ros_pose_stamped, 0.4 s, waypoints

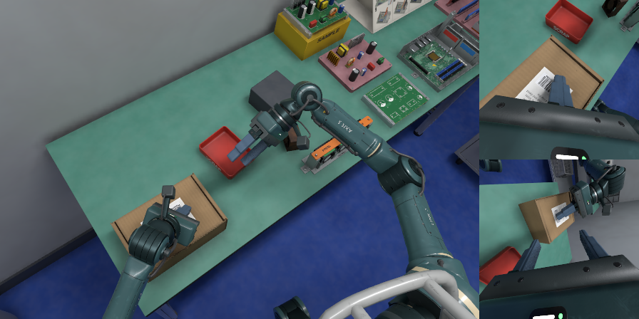R 528 -96 211, -9 84 -54, -5 53 84, 77. L 508 64 111, 37 -53 -76, -82 -58 0, 0. Base. Camera 224 169 970, 35 -30 -89, -52 -85 9
right_pose: {position: {x: 0.5278, y: -0.0962, z: 0.2109}, orientation: {x: 0.044, y: -0.876, z: -0.480, w: 0.025}}
right_gripper: {position: 0.0768}
left_pose: {position: {x: 0.5083, y: 0.0636, z: 0.1108}, orientation: {x: 0.833, y: -0.432, z: 0.306, w: 0.159}}
left_gripper: {position: 0.0000}
base: {forward: 0.0000, left: 0.0000, turn_left: 0.000}

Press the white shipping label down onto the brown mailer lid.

right_pose: {position: {x: 0.5280, y: -0.0964, z: 0.2110}, orientation: {x: 0.044, y: -0.876, z: -0.480, w: 0.025}}
left_pose: {position: {x: 0.5029, y: 0.0865, z: 0.1514}, orientation: {x: 0.833, y: -0.431, z: 0.306, w: 0.162}}
left_gripper: {position: 0.0511}
